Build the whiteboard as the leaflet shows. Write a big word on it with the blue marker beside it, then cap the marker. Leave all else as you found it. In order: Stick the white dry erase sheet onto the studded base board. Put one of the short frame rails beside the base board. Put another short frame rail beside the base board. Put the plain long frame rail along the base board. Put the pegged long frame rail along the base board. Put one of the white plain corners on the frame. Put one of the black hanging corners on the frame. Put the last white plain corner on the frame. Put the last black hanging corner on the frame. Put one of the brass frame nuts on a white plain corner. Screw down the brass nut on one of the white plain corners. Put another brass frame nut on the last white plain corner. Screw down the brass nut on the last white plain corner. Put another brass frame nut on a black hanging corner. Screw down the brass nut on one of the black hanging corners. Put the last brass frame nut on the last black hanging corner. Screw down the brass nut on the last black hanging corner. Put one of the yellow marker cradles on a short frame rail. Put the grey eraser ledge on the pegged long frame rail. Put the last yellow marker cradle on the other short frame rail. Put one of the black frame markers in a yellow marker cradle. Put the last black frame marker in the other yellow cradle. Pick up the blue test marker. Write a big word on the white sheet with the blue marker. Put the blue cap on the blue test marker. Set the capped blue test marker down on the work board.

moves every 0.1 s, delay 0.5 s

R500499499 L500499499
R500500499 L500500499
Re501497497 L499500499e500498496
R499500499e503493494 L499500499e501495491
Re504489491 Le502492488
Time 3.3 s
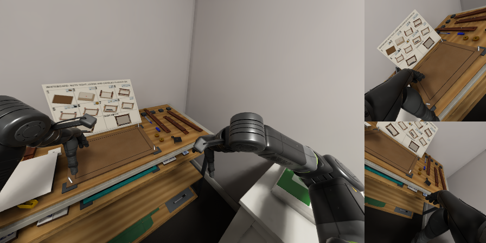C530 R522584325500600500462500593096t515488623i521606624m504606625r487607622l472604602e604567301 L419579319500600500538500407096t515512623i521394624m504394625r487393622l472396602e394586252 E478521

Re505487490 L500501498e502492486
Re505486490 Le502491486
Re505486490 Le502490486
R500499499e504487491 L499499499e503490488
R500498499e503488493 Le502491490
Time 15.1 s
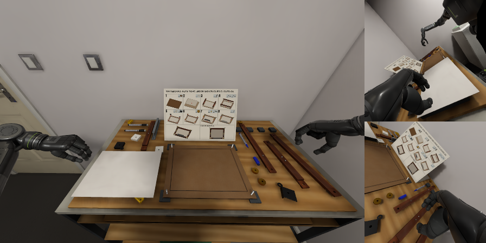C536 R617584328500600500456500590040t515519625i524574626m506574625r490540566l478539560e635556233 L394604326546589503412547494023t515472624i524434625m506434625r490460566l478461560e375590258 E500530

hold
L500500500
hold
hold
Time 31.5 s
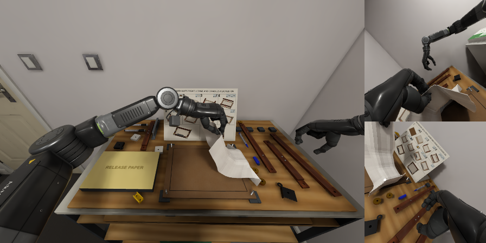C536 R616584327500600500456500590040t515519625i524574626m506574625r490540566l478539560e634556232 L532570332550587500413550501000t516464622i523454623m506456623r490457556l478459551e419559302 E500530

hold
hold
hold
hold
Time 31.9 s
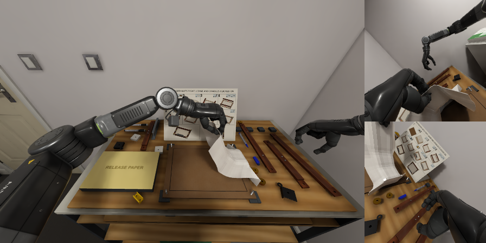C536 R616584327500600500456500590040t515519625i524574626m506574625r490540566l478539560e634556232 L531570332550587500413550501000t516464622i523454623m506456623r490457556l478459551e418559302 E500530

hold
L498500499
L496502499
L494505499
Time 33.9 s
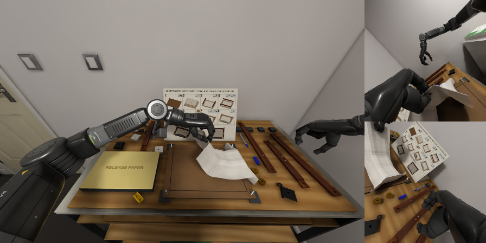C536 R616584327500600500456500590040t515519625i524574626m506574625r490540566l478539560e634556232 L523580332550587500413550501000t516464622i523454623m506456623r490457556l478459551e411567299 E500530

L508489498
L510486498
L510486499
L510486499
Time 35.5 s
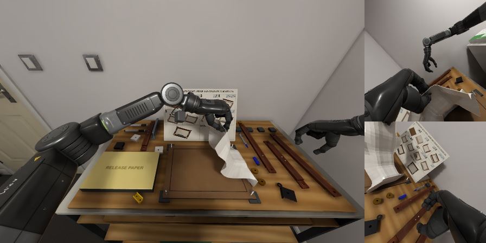C536 R616584327500600500456500590040t515519625i524574626m506574625r490540566l478539560e634556232 L536566332550587500413550501000t516464622i523454623m506456623r490457556l478459551e423557304 E500530

hold
hold
L499499499500501500500
L499499500500503500500
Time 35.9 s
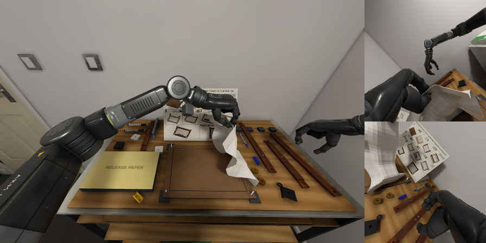C536 R616584327500600500456500590040t515519625i524574626m506574625r490540566l478539560e634556232 L540561332550587500413550501000t516464622i523454623m506456623r490457556l478459551e427554304 E500530

L499499501500505500500
L499499503500506500500
L499498503500507500500
L499498503500508500500
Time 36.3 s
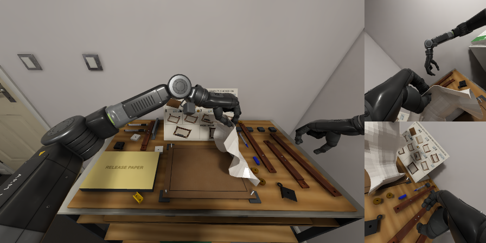C536 R616584327500600500456500590040t515519625i524574626m506574625r490540566l478539560e634556232 L541561332550587500413550501000t515465623i523454623m506456623r490457556l478459551e428553305 E500530

L499498503500508500500
L499499502500508500500
L499499501500506500500
L499499501500504500500
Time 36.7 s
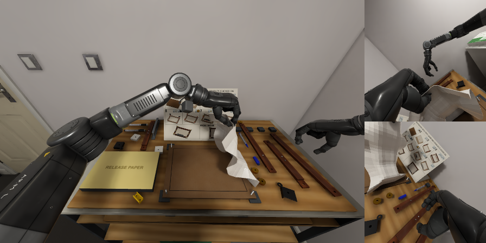C536 R616584327500600500456500590040t515519625i524574626m506574625r490540566l478539560e634556232 L541561333549587496413549507000t515465623i523454623m506456623r490457556l478459551e432555305 E500530

hold
hold
hold
L498499498500499500500
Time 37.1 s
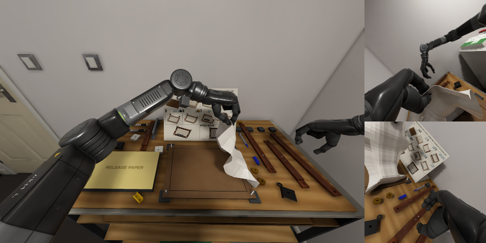C536 R616584327500600500456500590040t515519625i524574626m506574625r490540566l478539560e634556232 L541561334549587491415549516000t515465623i523454623m506456623r490457556l478459551e436556305 E500530

L496499498500498500500
L494499497500496500500
L493499497500495499500
L492500496500494500500
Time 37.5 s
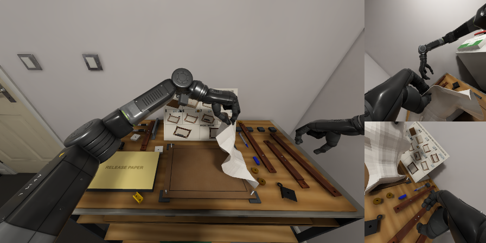C536 R616584327500600500456500590040t515519625i524574626m506574625r490540566l478539560e634556232 L541561335548587489415549519000t515465623i523454623m506456623r490457556l478459551e438556305 E500530

L491500495500494500500
L491500495500493500500
L491500495500493500500e483495497
L492499496500494500500e485494497
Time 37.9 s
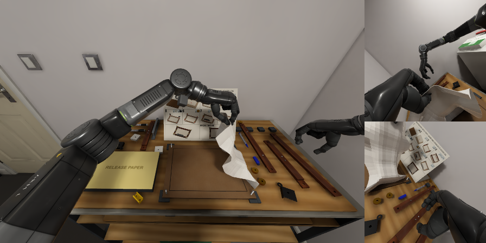C536 R616584327500600500456500590040t515519625i524574626m506574625r490540566l478539560e634556232 L540561335548587491415549516000t515465623i523454623m506456623r490457556l478459551e436556305 E500530

L493499496500495499500e488494498
L494500497500496499500e492498499
L496499497500497500500
L497499498
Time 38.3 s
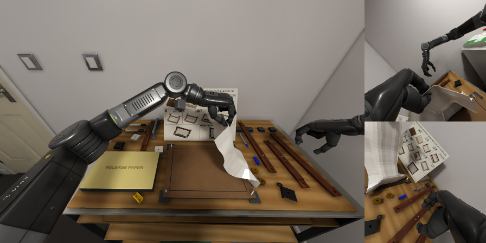C536 R616584327500600500456500590040t515519625i524574626m506574625r490540566l478539560e634555232 L537562333549587496413549507000t515465623i523454623m506456623r490457556l478459551e427556304 E500530

hold
hold
L498500499
L497502499
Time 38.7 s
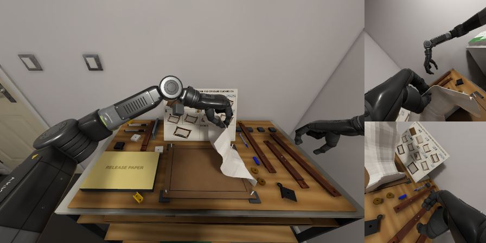C536 R616584327500600500456500590040t515519625i524574626m506574625r490540566l478539560e634556232 L535562332550587499413550502000t515465623i523454623m506456623r490457556l478459551e423555304 E500530

L495505499
L493507499
L493508499
L493507499
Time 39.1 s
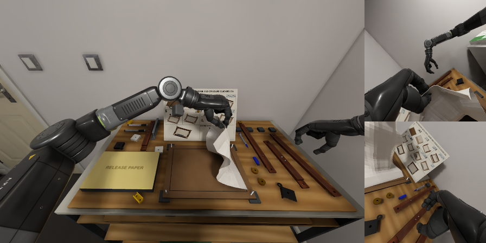C536 R616584327500600500456500590040t515519625i524574626m506574625r490540566l478539560e634556232 L534562332550587499413550501000t515465623i523454623m506456623r490457556l478459551e422555303 E500530

L494506499
L496504499
hold
hold
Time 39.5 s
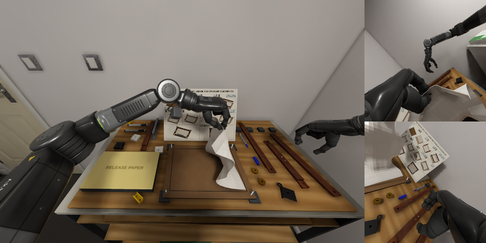C536 R616584327500600500456500590040t515519625i524574626m506574625r490540566l478539560e634556232 L532565332550587499413550501000t515465623i523454623m506456623r490457556l478459551e420557303 E500530

hold
L500498499
L502497499500501500500
L505495500500502500500
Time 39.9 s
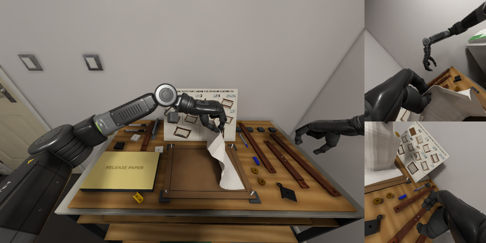C536 R616584327500600500456500590040t515519625i524574626m506574625r490540566l478539560e634556232 L531568332550587499413550501000t515465623i523454623m506456623r490457556l478459551e419559302 E500530

L508494500500502500500
L509494500500503500500
L510494500500503499500
L510493500500503499500
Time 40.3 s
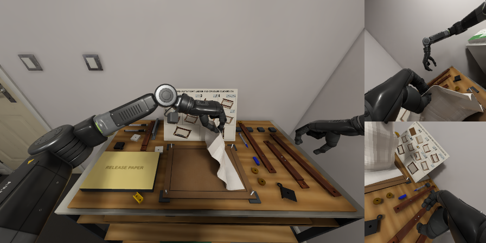C536 R616584327500600500456500590040t515519625i524574626m506574625r490540566l478539560e634556232 L531567332550587499413550501000t515465623i523454623m506456623r490457556l478459551e419559302 E500530

L510493500501503500500
L510493500501503500500
L511493500
L510494501500502500500
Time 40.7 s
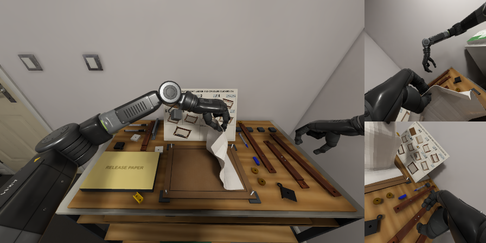C536 R616584327500600500456500590040t515519625i524574626m506574625r490540566l478539560e634556232 L534566333549587498413549503000t515465623i523454623m506456623r490457556l478459551e423558304 E500530

L508494500500502500500
L506495500500502500500
L503496500
L500498499
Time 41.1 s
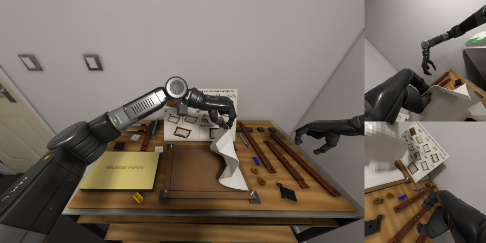C536 R616584327500600500456500590040t515519625i524574626m506574625r490540566l478539560e634556232 L539564333549587496414550508000t515465623i523454623m506456623r490457556l478459551e429558305 E500530

L497500499
L494503499
L493505499e495502500
L492506499e493503499
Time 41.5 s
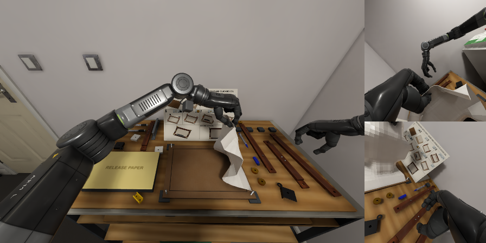C536 R616584327500600500456500590040t515519625i524574626m506574625r490540566l478539560e634556232 L543562334549587494414549510000t515465623i523454623m506456623r490457556l478459551e434557305 E500530

L491506499e494504499
L491506499e494504499
L492506499500501500500
L493504499
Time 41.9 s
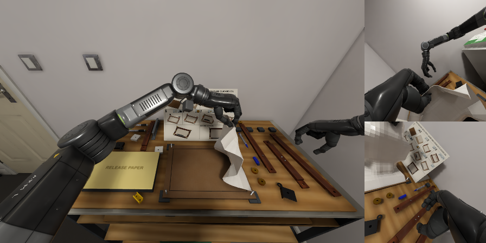C536 R616584327500600500456500590040t515519625i524574626m506574625r490540566l478539560e634556232 L542562334549587494414549510000t515465623i523454623m506456623r490457556l478459551e434557305 E500530

L495501499
hold
hold
hold
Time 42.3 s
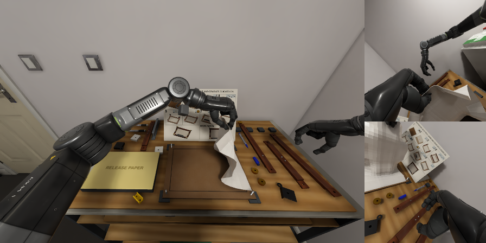C536 R616584327500600500456500590040t515519625i524574626m506574625r490540566l478539560e634556232 L539566334549587494414549510000t515465623i523454623m506456623r490457556l478459551e430559305 E500530

L498500498
L496501498
L493502499
L490502498
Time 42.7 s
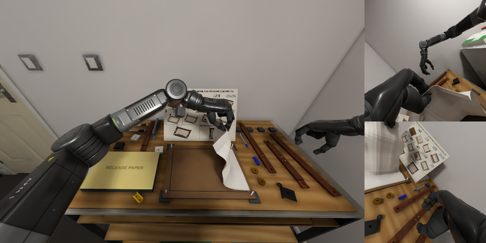C536 R616584327500600500456500590040t515519625i524574626m506574625r490540566l478539560e634556232 L537567334549587494414549511000t515465623i523454623m506456623r490457556l478459551e429560305 E500530

L489503498
L488504498500501500500
L489504498
L489504498
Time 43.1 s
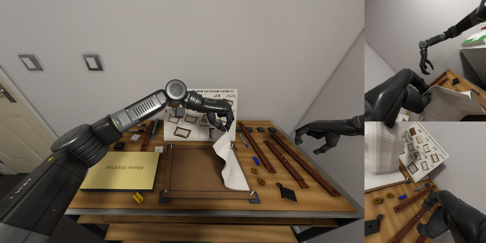C536 R616584327500600500456500590040t515519625i524574626m506574625r490540566l478539560e634556232 L537568334549587494414549511000t515465623i523454623m506456623r490457556l478459551e428560304 E500530

L490505498
L490506499
L491505499
L493504499
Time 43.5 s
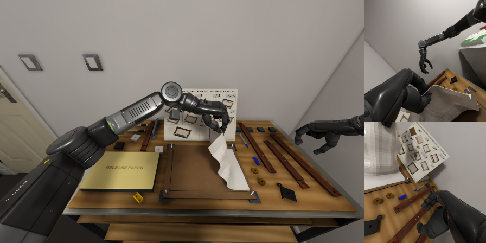C536 R616584327500600500456500590040t515519625i524574626m506574625r490540566l478539560e634556232 L533569333549587494414549512000t515465623i523454623m506456623r490457556l478459551e425562304 E500530

L495502499
L496501499
L497500499
hold
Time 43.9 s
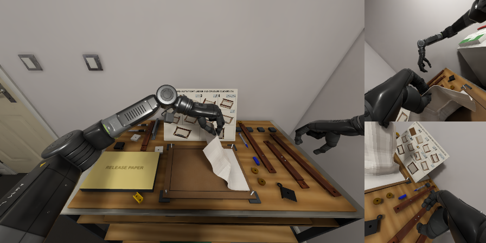C536 R616584327500600500456500590040t515519625i524574626m506574625r490540566l478539560e634556232 L529572333549587494414549512000t515465623i523454623m506456623r490457556l478459551e422564303 E500530

hold
hold
L498499499
L497499499
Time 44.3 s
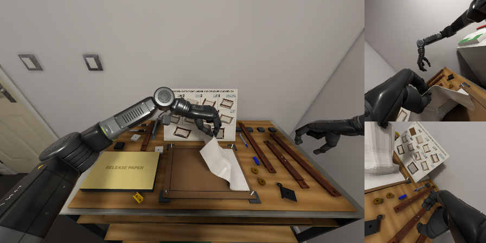C536 R616584327500600500456500590040t515519625i524574626m506574625r490540566l478539560e634556232 L527573333549587494414549512000t515465623i523454623m506456623r490457556l478459551e420566302 E500530

L495498499
L495498498
L495499498
L496499499
L496499500
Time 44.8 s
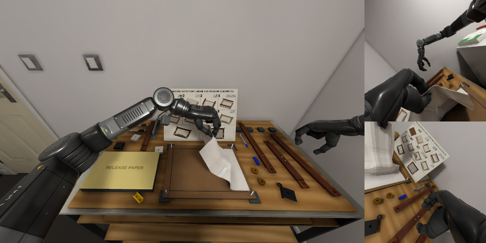C536 R616584327500600500456500590040t515519625i524574626m506574625r490540566l478539560e634556232 L527574333549587494414549512000t515465623i523454623m506456623r490457556l478459551e420566302 E500530

L496499499500501500500
hold
L498498499
hold
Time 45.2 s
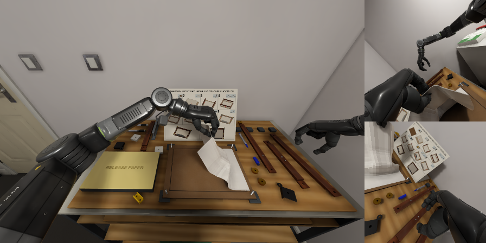C536 R616584327500600500456500590040t515519625i524574626m506574625r490540566l478539560e634556232 L525574333549587494414549512000t515465623i523454623m506456623r490457556l478459551e419566302 E500530

hold
R492501500t500495500i500505500m500505500
R484505501500501500500t500490500i500510500m500511500 L499499499
R472511502500502500500t500486500i500514500m500515500
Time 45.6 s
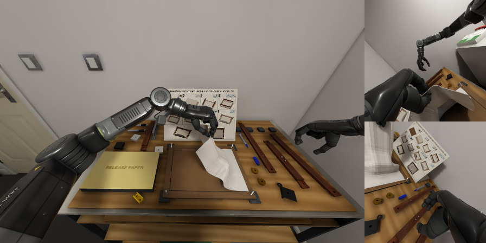C536 R616584327500600500456500590040t515519625i524574626m506574625r490540566l478539560e634556232 L524574333549587493414549512000t515465623i523454623m506456623r490457556l478459551e419566302 E500530

R462516503500502500500
R455519504500502500500
R452520504501502500500
R452520504501503500500
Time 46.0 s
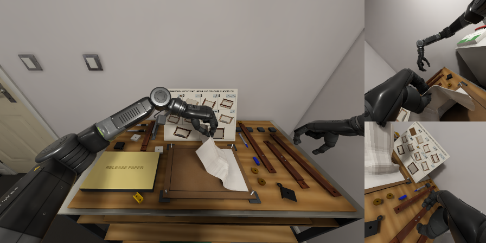C536 R615585328500600500456500590044t515517625i524577626m506576625r490540566l478539560e634556232 L524573333549587493414549512000t515465623i523454623m506456623r490457556l478459551e418566302 E500530

R452521503501503501500e496513517
R453520503501503501500e494513520 Le499497500
R455519503e493515522
R460519502500501500500
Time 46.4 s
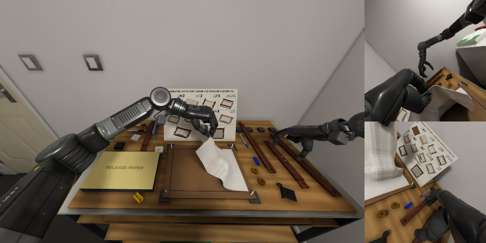C536 R597593330500600500459500591069t515505625i524589626m506589625r490540566l478539560e633559236 L524573333549587493414549512000t515465623i523454623m506456623r490457556l478459551e419566302 E500530

R465519501500501500500
R469518500
R471517500
R473517499
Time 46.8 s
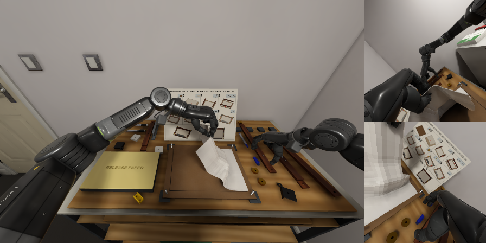C536 R580601331499600501462499593069t515505625i524589626m506590625r490540566l478539560e632564242 L524574333549587493414549512000t515465623i523454623m506456623r490457556l478459551e419566302 E500530

R475516499
R482511499
R488507499
R493503499
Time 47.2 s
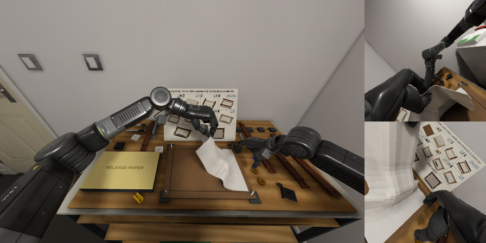C536 R566610332499600501464499593070t515505625i524589626m506590625r490540566l478539560e628570251 L524573333549587493414549512000t515465623i523454623m506456623r490457556l478459551e419565302 E500530

hold
hold
hold
L498499499
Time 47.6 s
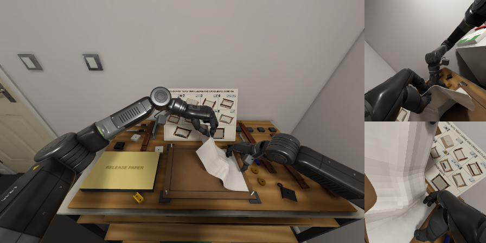C536 R557616332499600501463499593070t515505625i524589626m506590625r490540566l478539560e624577256 L525573333549587493414549512000t515465623i523454623m506456623r490457556l478459551e419565302 E500530

L497499499
L496499499
L495499499
L495498499
L496498499
L498500499
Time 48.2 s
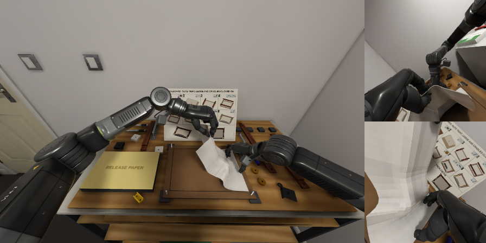C536 R556617332499600501463499593070t515505625i524589626m506590625r490540566l478539560e624577257 L524573333549587493414549512000t515465623i523454623m506456623r490457556l478459551e419565302 E500530

L498502499
L498504499
L498504499
L498504499
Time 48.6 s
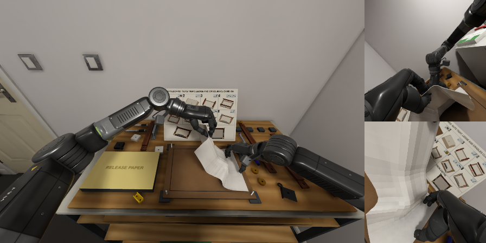C536 R556616332499600501463499593070t515505625i524589626m506590625r490540566l478539560e624577257 L523573333549587493414549512000t515465623i523454623m506456623r490457556l478459551e417566301 E500530

L498502500
hold
L499499499
hold
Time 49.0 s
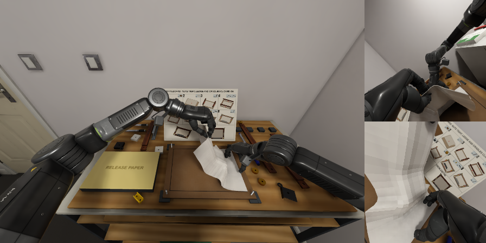C536 R556616332499600501463499593070t515505625i524589626m506590625r490540566l478539560e624577257 L522575333549587493414549512000t515465623i523454623m506456623r490457556l478459551e417566301 E500530

hold
Lt501469486i495516490m497518486
hold
L498499499
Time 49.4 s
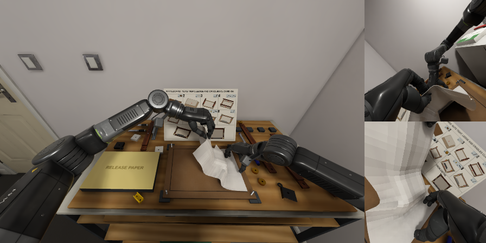C536 R556616332499600501463499593070t515505625i524589626m506590625r490540566l478539560e624577257 L522576333549587493414549512000t515465623i523454623m506456623r490457556l478459551e417567301 E500530

L497499499
L496499499
L495499499
L495499499
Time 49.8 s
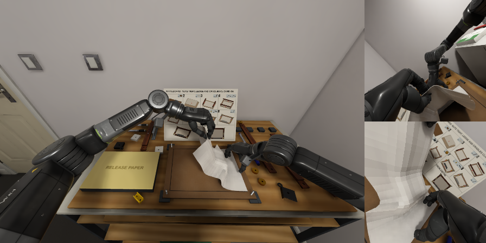C536 R556616332499600501463499593070t515505625i524589626m506590625r490540566l478539560e624577257 L522576333549587493414549512000t515465623i522454623m506456623r490457556l478459551e417567301 E500530

L495499499
hold
hold
L498499498
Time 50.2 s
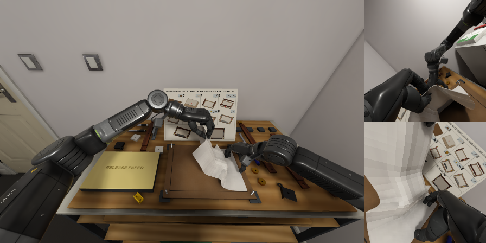C536 R556616332499600501463499593070t515505625i524589626m506590625r490540566l478539560e624577257 L522576333549587493414549512000t515465623i522454623m506456623r490457556l478459551e416567301 E500530

hold
L499498499
hold
hold
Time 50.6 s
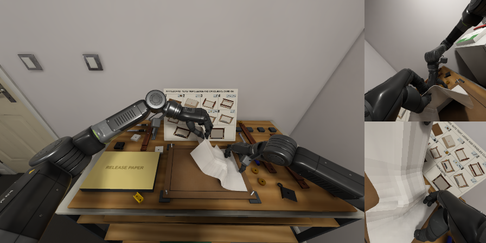C536 R556616332499600501463499593070t515505625i524589626m506590625r490540566l478539560e624577257 L520576333549587493414549512000t515465623i522454623m506456623r490457556l478459551e415568300 E500530

L498499499
L496499499
hold
R499499499 L498499499
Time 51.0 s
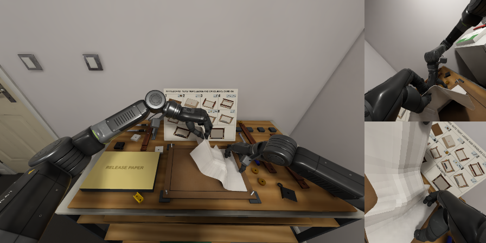C536 R556616332499600501463499593070t515505625i524589626m506590625r490540566l478539560e624577257 L520576333549587493414549512000t515465623i522454623m506456623r490457556l478459551e415568300 E500530

R499500499 L499501499
R499502499 L498503499
R499504499 L497506499
R499506499 L496507499
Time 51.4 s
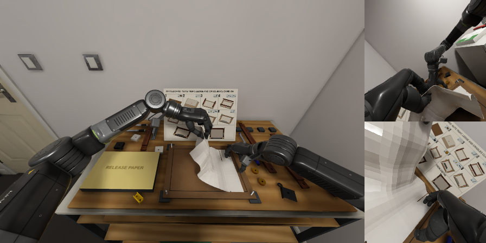C536 R556616332499600501463499593070t515505625i524589626m506590625r490540566l478539560e624577257 L519576333549587493414549512000t515465623i522454623m506456623r490457556l478459551e415568300 E500530

R499507499 L496507499
R499507499 L497505499
R499505499501500500500
R499504499
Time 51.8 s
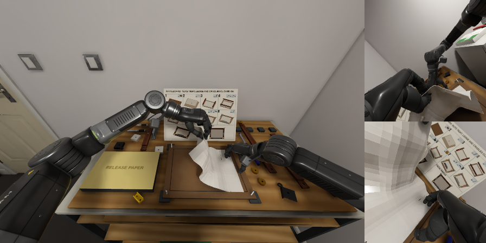C536 R556617332499600501463499593070t515505625i524589626m506590625r490540566l478539560e624577257 L519577333549587493414549512000t515465623i522454623m506456623r490457556l478459551e415568300 E500530

R499502499
hold
R499500499
hold
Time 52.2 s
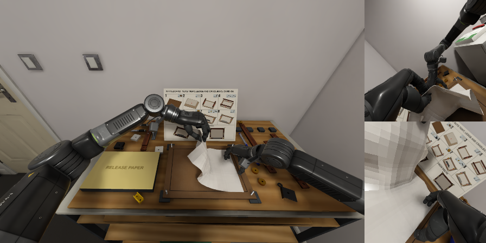C536 R556620332499600501463499593070t515505625i524589626m506590625r490540566l478539560e624579256 L518580333549587493414549512000t515465623i522454623m506456623r490457556l478459551e414571299 E500530

hold
R499499499 L500499499
R498498499t501500500 L501499499
R495497499 L501499499
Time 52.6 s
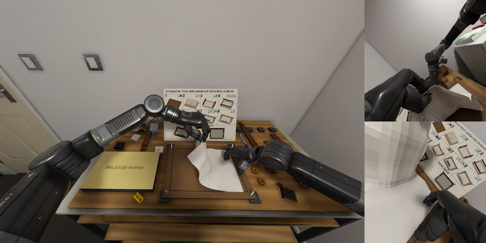C536 R556622332499600502463498593070t515504625i524589626m506590625r490540566l478539560e624579256 L518580333549587493414549512000t515465623i522454623m506456623r490457556l478459551e414571299 E500530

R493496499 L501499499e500497501
R492497500
R493499500
R495501499 L499498499
